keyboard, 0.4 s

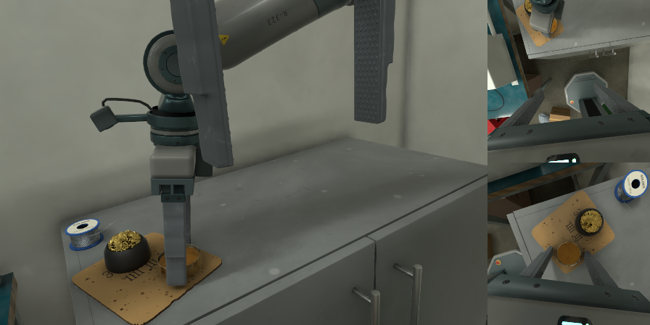R -117 264 411, -14 99 -2, -9 0 100, 80. L 37 54 239, 0 100 0, 86 0 51, 128. Camera 286, -3 32 95, 99 10 0

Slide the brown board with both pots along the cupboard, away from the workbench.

R> a17 r49 w1 j5
